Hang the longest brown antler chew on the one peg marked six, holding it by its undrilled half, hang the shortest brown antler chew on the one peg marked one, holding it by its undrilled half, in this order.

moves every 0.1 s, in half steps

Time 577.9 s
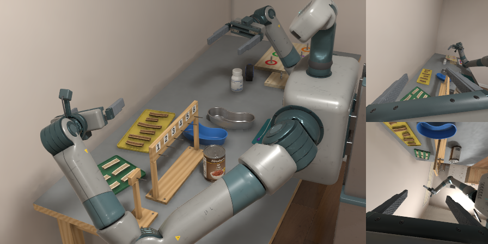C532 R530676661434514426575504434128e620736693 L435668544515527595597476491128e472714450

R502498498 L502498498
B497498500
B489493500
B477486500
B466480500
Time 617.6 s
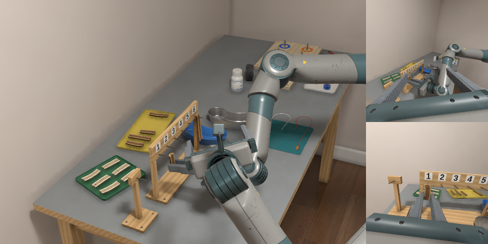C532 R482727553412521542545508589021e567666591 L515668501498527596597476508128e568714416

hold
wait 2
R500498502
R497498503
R495498505
R495498505
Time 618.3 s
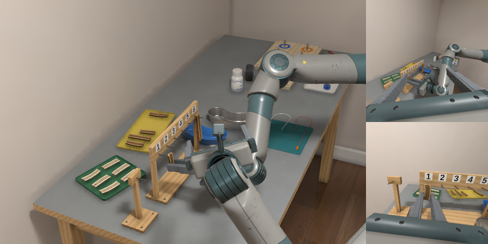C532 R481727553412521542545508589021e567666591 L515668501498527596597476508128e568714416

R494498507
R495498505
R497498505
hold
hold
hold
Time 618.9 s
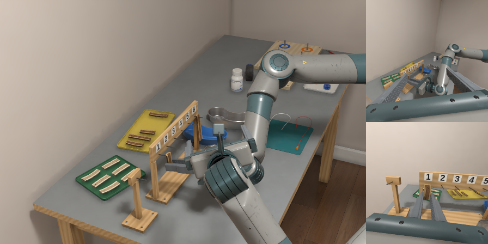C532 R480728554412521542545508589021e567667591 L515668501498527596597476508128e568714416

R497498503
R492498507
R485500511
R481500512
R481500512
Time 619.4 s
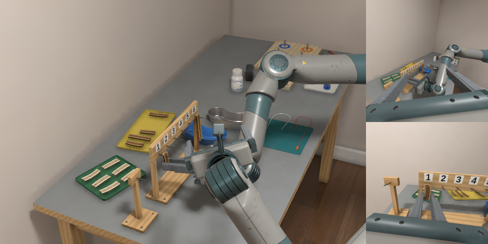C532 R477728556412521542545508589021e567667591 L515668501498527596597476508128e568714416

R485498511
R491498506
R495498505500500500515
hold
hold
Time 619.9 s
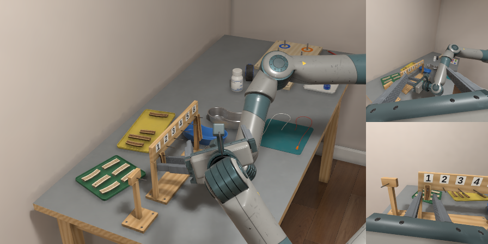C532 R475728557412521543545508589036e567668592 L515668501498527596597476508128e568714416

hold
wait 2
R511496498
R517494495
R529492488
R538490484500500502517
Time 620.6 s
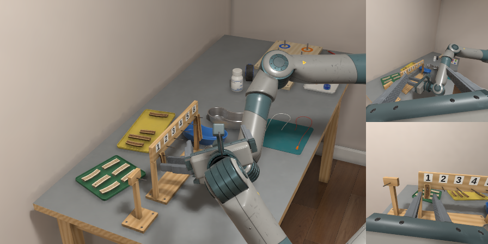C532 R478728555412521542545508589036e567667592 L515668501498527596597476508128e568714416

R552488476
R561486472500500500540
R571484466500500500533
R575486467500500500517
R563488471
